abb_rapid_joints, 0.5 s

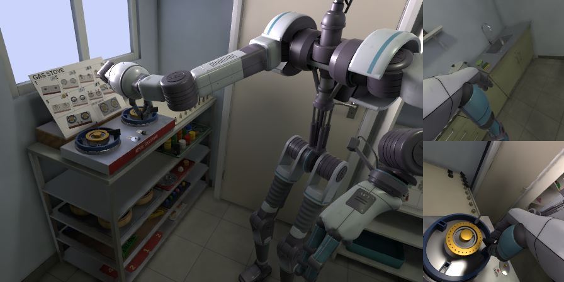R joints 83 0 92 79 -111 -102 112, 451 -666 139, -7 2 -100, -97 25 7, 1, tips 22 46 153, 31 67 155, 7 69 154. L joints 69 92 -63 131 61 -58 47, 520 422 292, 0 0 -100, -100 0 0, 119, tips 22 14 152, 30 -130 154, 6 -130 154. Torso joints 551. Base. Camera 956 575 755, -53 -68 -50, -81 58 7
T_ROB_R: MoveAbsJ [83.4,0.4,91.6,78.7,-110.8,-101.9,111.6], vmax, fine, tool0;
T_ROB_R: g_MoveTo 1.0;
T_ROB_R: Set_thumb [21.9,46.4,153.1];
T_ROB_R: Set_index [31.0,67.1,154.7];
T_ROB_R: Set_middle [6.7,68.5,153.9];
T_ROB_L: MoveAbsJ [69.4,92.3,-63.4,130.7,61.2,-58.0,47.5], vmax, fine, tool0;
T_ROB_L: g_MoveTo 119.0;
T_ROB_L: Set_thumb [21.6,13.6,151.9];
T_ROB_L: Set_index [29.9,-129.6,153.6];
T_ROB_L: Set_middle [5.8,-130.1,154.5];
Set_torso [551.2];
Set_base [0.0,0.0,0.0];

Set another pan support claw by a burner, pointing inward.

T_ROB_R: MoveAbsJ [82.4,0.9,92.1,77.3,-109.8,-101.6,112.8], vmax, fine, tool0;
T_ROB_R: g_MoveTo 0.0;
T_ROB_R: Set_thumb [24.3,67.0,145.5];
T_ROB_R: Set_index [29.6,53.5,148.8];
T_ROB_R: Set_middle [6.7,61.5,150.9];
